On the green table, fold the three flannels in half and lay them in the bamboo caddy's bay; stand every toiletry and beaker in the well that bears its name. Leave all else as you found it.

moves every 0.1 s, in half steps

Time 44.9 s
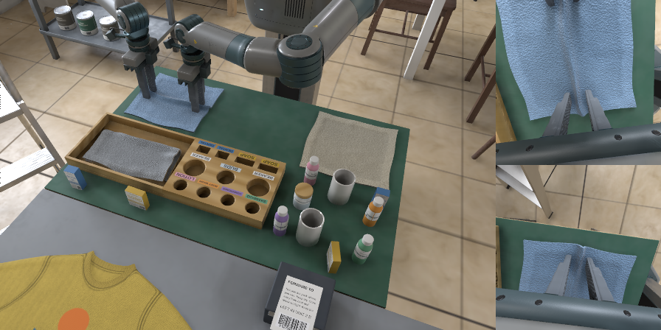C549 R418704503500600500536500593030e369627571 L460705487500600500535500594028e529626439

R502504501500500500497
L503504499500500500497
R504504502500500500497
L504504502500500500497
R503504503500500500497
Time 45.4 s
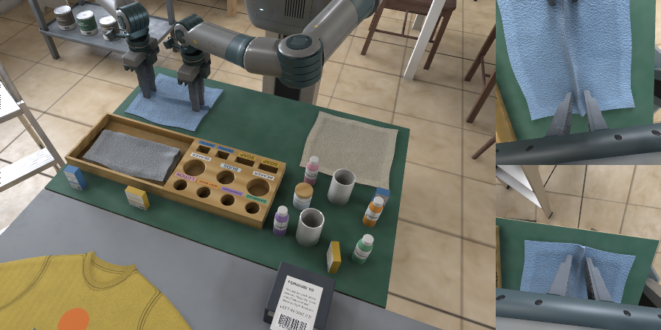C549 R418705503500600500536500593024e369627571 L460705487500600500535500594024e529626439

L504504502500500500497
R501504503500500500497
L502504501500500500497
R502504501502500501497
L503504499500500500497
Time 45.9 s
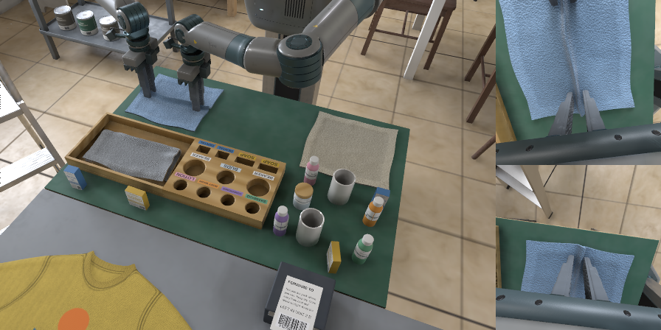C549 R418704503500600500536500593019e369627571 L460705487500600500535500594017e529626439

R502504501500500500497
L503504499500500500497
R503504503500500500497
L504504502500500500497
R503504503500500500497
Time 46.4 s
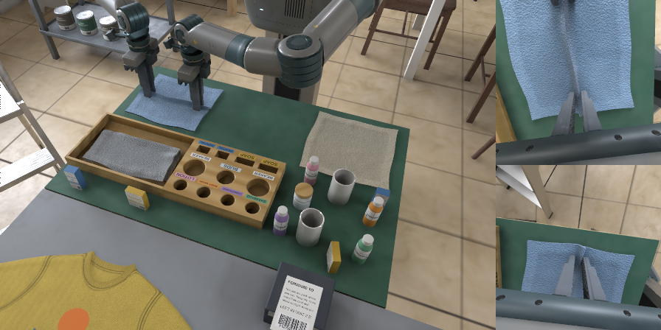C549 R418704503500600500536500593013e369627571 L460705487500600500535500594013e529626439

L504504502500500500497
R501504503501500498497
L502504501501500498497
R502504501502500501497
hold
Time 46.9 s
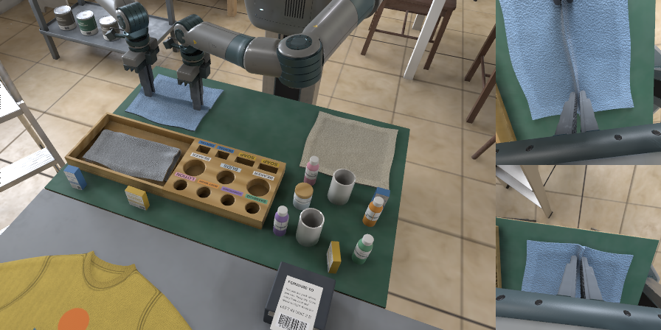C549 R418705503500600500536500593008e369627571 L460704487500600500535500594007e529626439

L502504501500500500500
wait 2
R502504501500500500497 L504504502500500500497
hold
R502500501 L504500502
R502496501 L504496502
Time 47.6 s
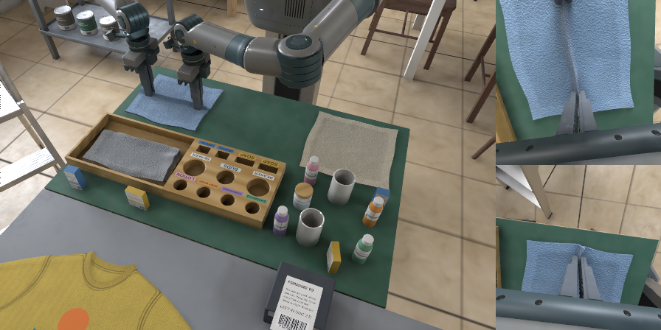C549 R418704503500600500536500593005e369627571 L460704487500600500535500593005e529626439

R502488501 L504490502
R502482501 L502482501500500500505
R502472501 L502474501
R502466501 L502468501
R502462501 L502464501e501476498
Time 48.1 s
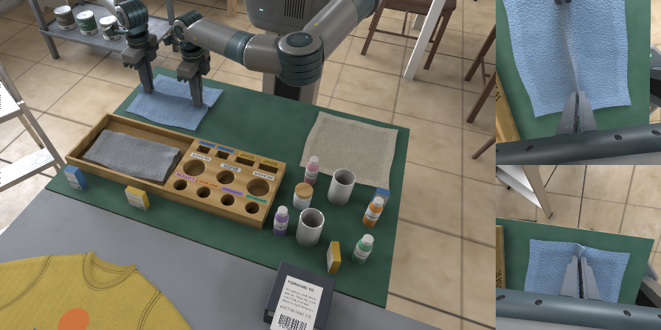C549 R418701503500600500536500593005e369626571 L460701487500600500536500593005e529624438

R502460501 L502460501e501470498
R502452501 L503450499
R503442499 L503440499
R502432496497498501500 L502432496497500501500
R502426496 L502426496
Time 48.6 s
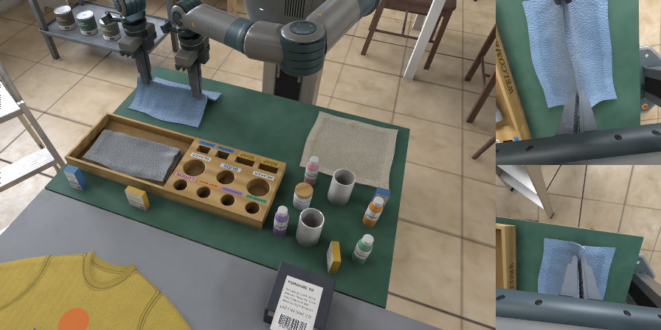C549 R418690502500600500536501593005e369622571 L460690486500600500536500593005e530617438

R500424496497500501500 L502424494496500500500
R500422496497500501500 L502422496
R500422494497500501500e502470496 L500424494496500500500
R500424494497500503500e500466494 L500424494
R499424487495500502500 L499426487495500502500
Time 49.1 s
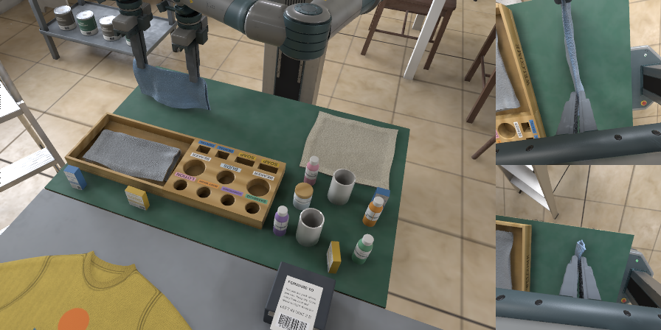C549 R418675501499600497535503593005e369616571 L460675485499600497536503593005e530607439

R497426477492500503500 L496428479492500503500
R490436461487500505500 L490436461485498505500
R486448446482500508500 L486446446480498507500e508450506
R480464433478500510500 L481462431476498510500e509458504
R478474423476500510500 L478476423474500511500e510466502
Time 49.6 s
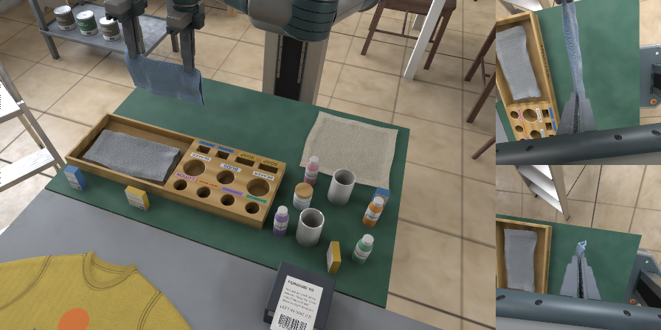C549 R415662493495599488535513593005e369612568 L457662477496599487535513593005e532597440

R476484418474500511500 L478486419474500511500
R475490416472500510500 L476490416472500510500
R475492416471498512500 L476492416472500510500
R475492416471498512500 L476492416471500512500
R476494418471500512500 L476492418473500513500
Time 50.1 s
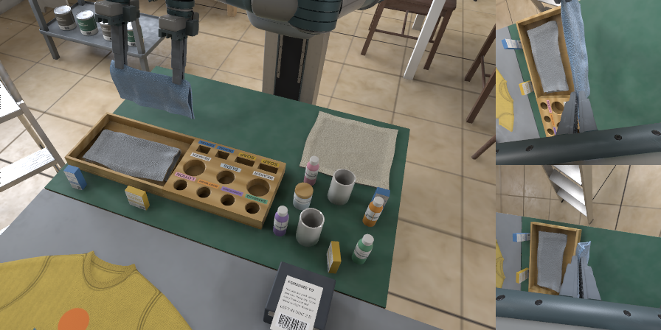C549 R410660475489595470533532589005e370613563 L452661459489594469533533588005e534593439

R476494418472500510500 L476494418474500511500
R477496421474500511500 L477496421475500509500
R477496421475500509500e501512483 L477496421475500509500
R476498423475500509500e503508482 L478498423475500509500
R477498425475500509500 L477498425476500510500e500502500
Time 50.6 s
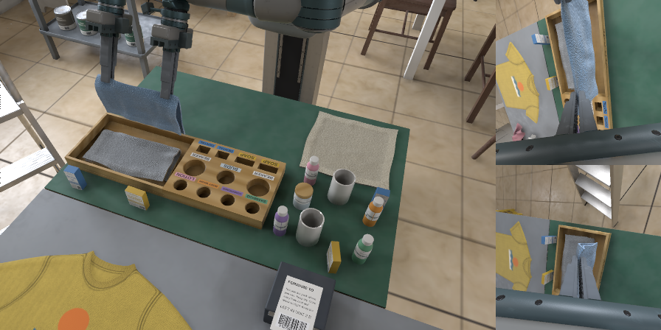C549 R404660458483587453531550581004e370615559 L446660442483587453530550581005e535592439

R478500428476500510500 L478500428476500510500e500506500
R477498430476500510500 L478498428476500510500e498506499
R477502430476500510500 L479502431476500510500e496512498
R477502430477500508500 L479504431479500509500e496514498
R478502432479500509500 L478504432479500509500
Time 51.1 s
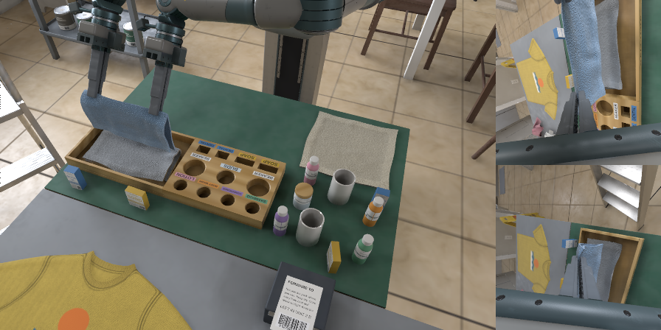C549 R399661443478577440527564572004e371618555 L441661427478577440527564572005e535593439

R478502432479500509500 L478502432479500509500
R480504435479500509500 L480504435479500509500
R481508438480500507500 L482506438480500507500
R483516452484500506500 L486516451484500506500
R491524466487500505500 L489524463487500505500
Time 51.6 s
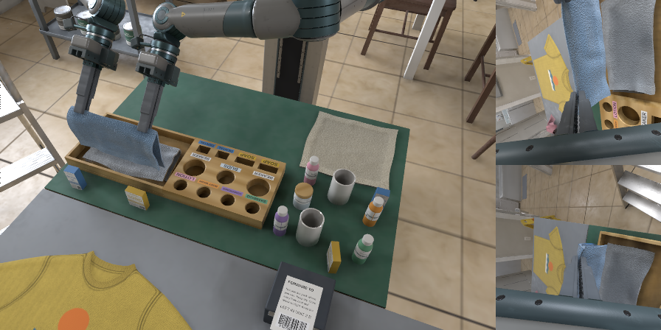C549 R394663429474567431524574563004e372623550 L437663413475567430523574563005e533597438

R495530481 L496530479
R499532491 L498530490
R502528496 L502528496
R503524499 L503526499
R503518499 L503520499
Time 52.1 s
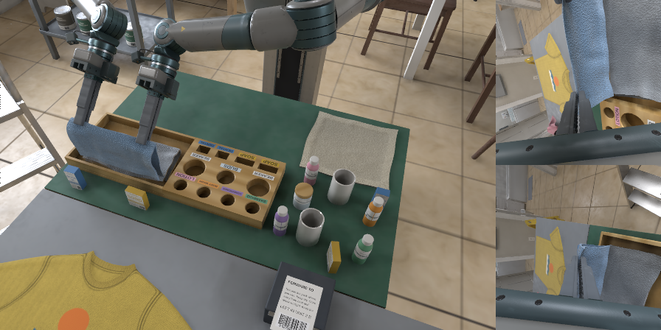C549 R393669426473564428523576560004e372627549 L436669410474564428522577560005e532602438

R502512501 L503512499e495506502
R502506501
hold
hold
R502498501
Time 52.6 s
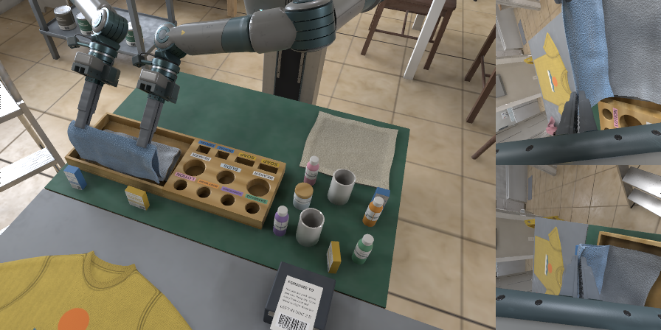C549 R393671426473564428523576560004e372628549 L435671410474564428522577560005e532603438

L502498501
hold
hold
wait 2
R502494501 L502494501
R501490498 L503492499
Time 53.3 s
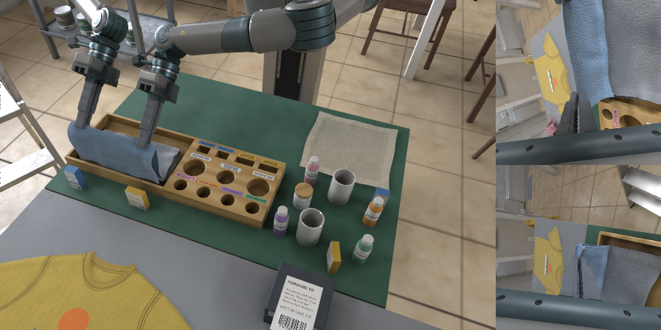C549 R393671426473564428523576560004e372628549 L435671410474564428522577560005e532603438

R500488496 L500488494
R499488491 L499488491
R497490486 L497490486
R495494485 L497496486
R497498486 L497498486
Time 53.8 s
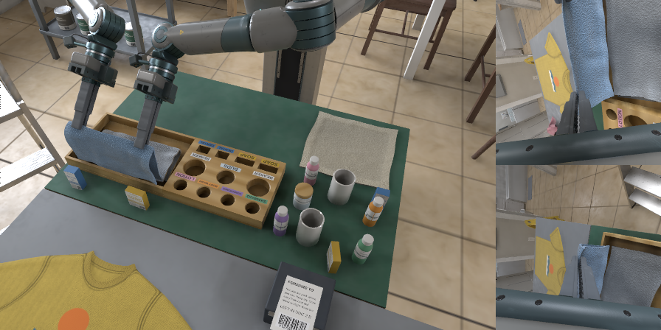C549 R392670424473565429523576560004e372627548 L434670408474564428522577560005e532602438

R498500488 L498500488
hold
hold
hold
hold
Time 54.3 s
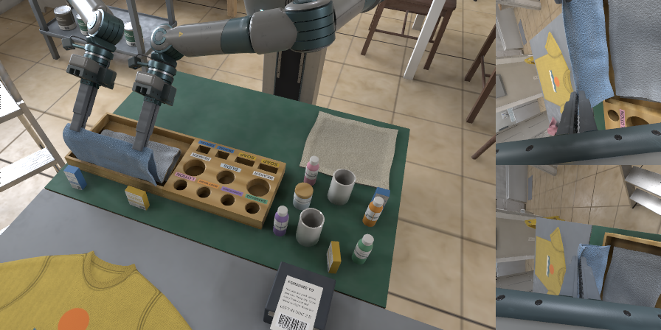C549 R392670422473564428523576560004e373628547 L434670406474564428522577560005e532603438

hold
hold
hold
hold
hold
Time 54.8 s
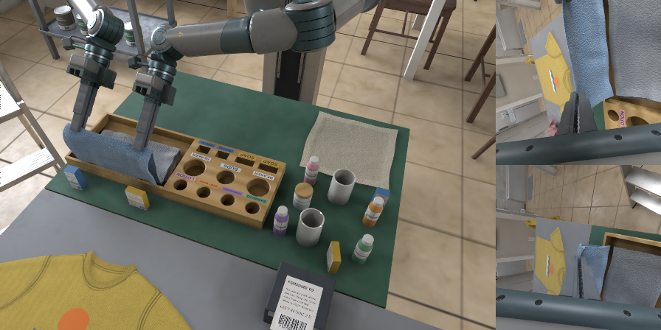C549 R392670422473564428523576560004e373628547 L434670406474564428522577560005e532603438

hold
hold
R504500502 L504502502
R503504503 L503506503
R504510506 L504510506
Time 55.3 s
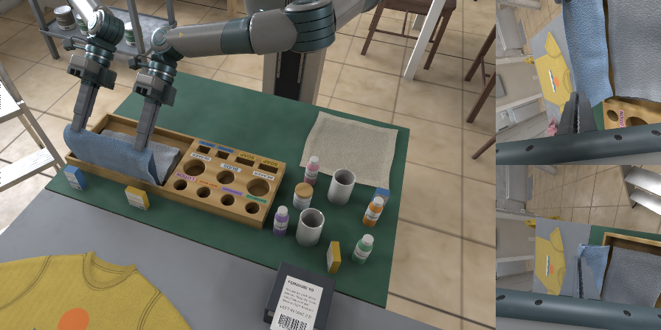C549 R392671422473564428523576560004e373628547 L434671407474564428522577560005e532603438

R505514509 L507514509
R508516516 L508516516
R510516522 L510518522
R513516527 L513516527
R512514529 L514516530
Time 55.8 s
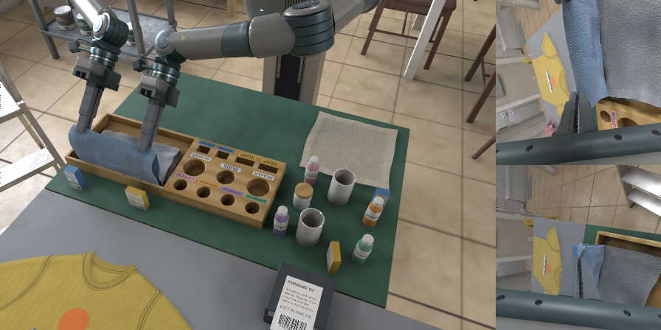C549 R393675426473564428523577560004e372630549 L436675410474564428522577560005e532605438

R512516529 L514516530
R514514530 L514514530
R514514530 L514514530
R514516530 L512516529e495508502
R512518529 L512518529e494504504
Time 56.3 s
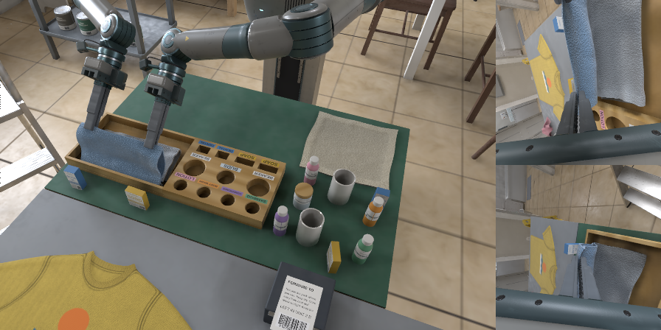C549 R396678432473564428523576560004e372631553 L438678416474564428522577560005e531607438

R512518529e497504518 L513518527e495510502
R513518527 L513518527e495512502
R513518527 L513520527
R513520527 L513520527500500500500
R511520526 L513520527
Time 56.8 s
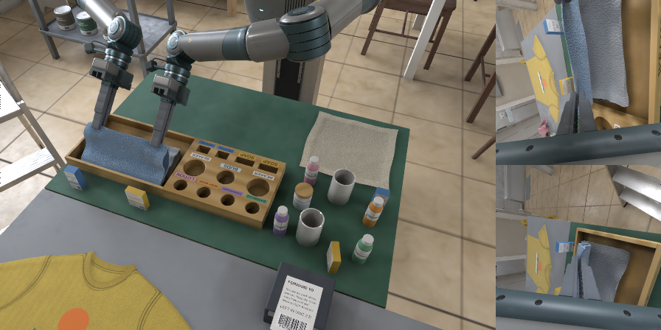C549 R398683438473564428523576560004e371633557 L440683422474564428522577560005e530609438

R511520526 L511520526
R511520524 L511520524
R511522524 L511522524
R511522524 L511524524
R510522524 L510524522
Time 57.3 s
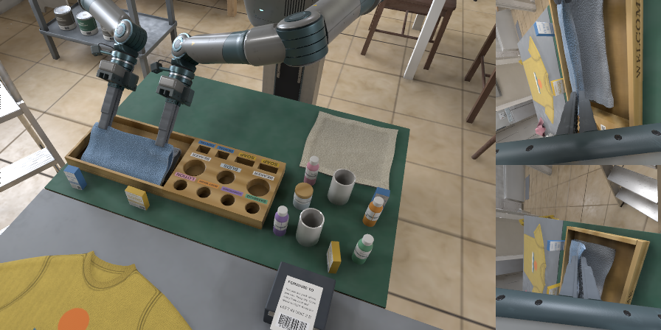C549 R400688443473564428523576560004e371635560 L442688427474564428522577560005e529612439

R510524524 L510524522
R510524524 L510524522
R510524522 L510524524
R509522519 L510522522
R508518516 L508518516
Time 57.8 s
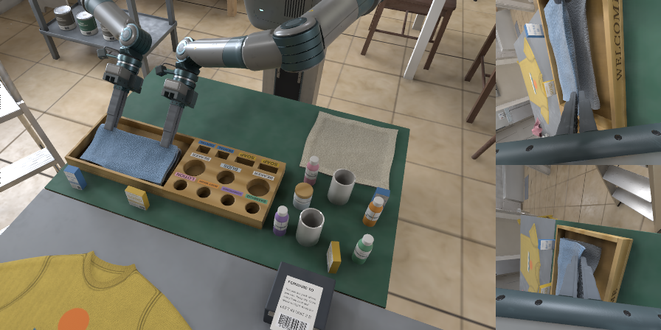C549 R401693447473564428523577560004e371637563 L443693431474564428522577560005e528616439

R507512514 L507514514e494504504
R506510511 L506510511e494502504
Le494502504
hold
hold
hold
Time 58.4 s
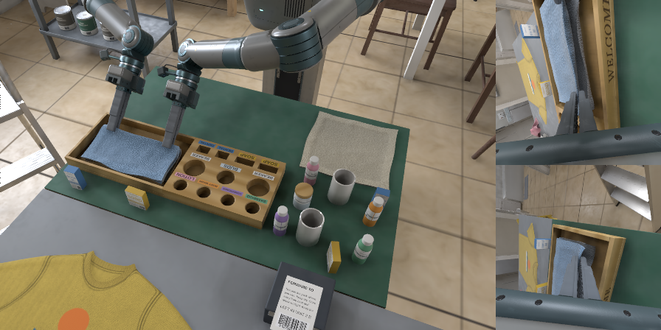C549 R402695449473564428523577560004e371638565 L444695433474564428522577560005e527617440

R502494501500500500517 L502494501500500500517
R502492501 L502492501
R504490502 L502490501
R503492503 L504492502
hold
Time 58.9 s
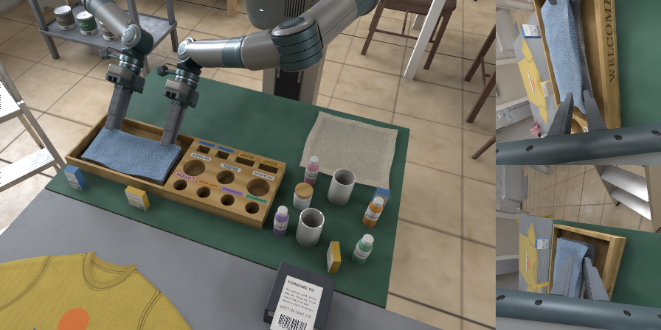C549 R402694449473565428523576560021e371638565 L444694433474564428522576560022e527616440

R501494503 L503496503
R503492503 L504494506
R505490509 L505490509
R507486514 L507486514
R509482519 L508482516
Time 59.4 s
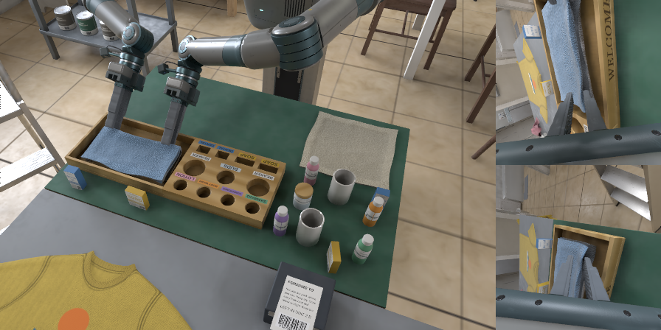C549 R402693450473565428523576560021e371637566 L444693434474564428522577560022e527615440

R511478520 L509480519
R510476522 L510478522
R510474522504500500500 L511474524504500500500
R511472524508500497500 L511470526508500497500
R513466527513500495500e494466504 L513466527513500495500
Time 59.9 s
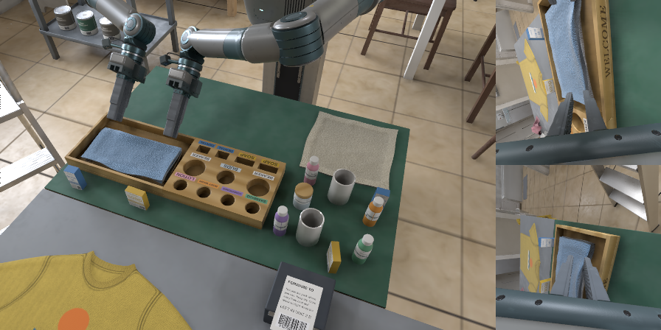C549 R404689454474566429523575562021e370635568 L446689438474566429523575562022e528613440

R513462527518500494500 L513462527518500494500
R514458530520500493500 L514460530520500493500
R514458528523500492500 L514458530521500491500
R513464525520500493500 L511464524518500492500
R511472520516500494500 L509470519516500494500
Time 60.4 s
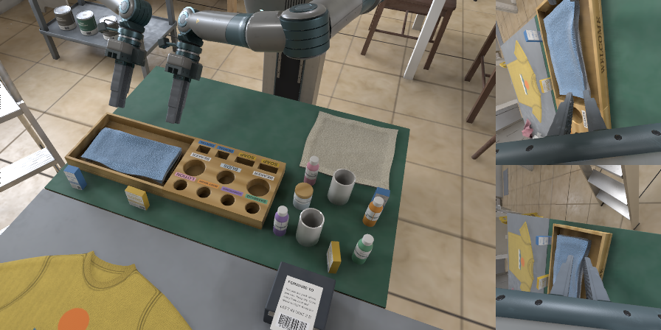C549 R406681460477576439527565571021e369627567 L448681444478576439526565571022e530607438

R508482512
L504490506
hold
hold
hold
